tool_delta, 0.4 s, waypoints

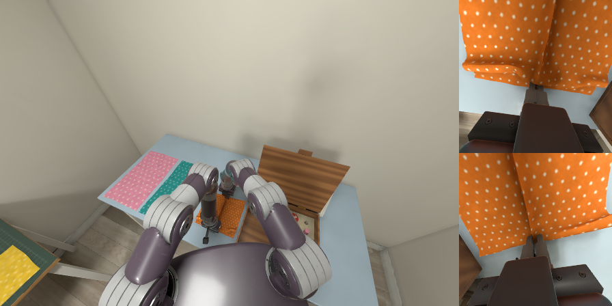R -14 920 489, 0 100 -1, -93 1 37, 9. L -93 920 284, 1 100 2, 93 0 -37, 4. Base. Camera 933, 0 72 69, 100 0 0

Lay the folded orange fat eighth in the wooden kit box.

R503497506501500500496 L499499503500499500502 B500500500
